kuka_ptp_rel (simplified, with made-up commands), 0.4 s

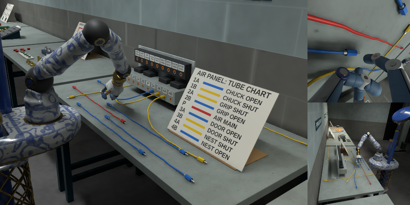R joints 59 49 62 125 -4 30 -91, 434 108 44, 3 64 -76, 4 76 64, 28, tips 0 28 102, 17 9 146, -17 9 146. Torso joints 522. Base. Camera -276 -1269 609, 55 76 -36, 81 -58 2

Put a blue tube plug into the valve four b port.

PTP_REL {A1 -7.46, A2 -6.38, A3 -5.03, A4 -0.40, A5 -2.56, A6 -0.18, A7 4.70}
GRIP(28.8)
